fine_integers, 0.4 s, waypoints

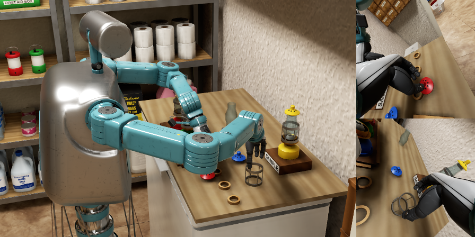R 566 -184 109, 0 0 -100, 69 72 0, 70, tips 15 4 124, 22 89 126, 4 88 126. L 412 -116 84, 0 0 -100, -42 91 0, 22, tips 15 -28 124, 21 -65 125, 4 -65 126. Base. Camera -34 -1480 957, 22 87 -44, 97 -26 -2
56569,-18352,10910,11662,29167,-36,6991,1542,395,12448,2163,8923,12586,356,8850,12581,41227,-11643,8425,6706,-30688,-47,2233,1536,-2787,12433,2110,-6521,12546,411,-6520,12569,0,0,0

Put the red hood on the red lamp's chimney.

56576,-18362,10929,11665,29169,-28,6981,1550,406,12451,2159,8945,12585,360,8871,12583,41486,-11688,7647,6585,-30722,-33,2219,1536,-2887,12433,2110,-6421,12546,411,-6420,12569,2,4,-1
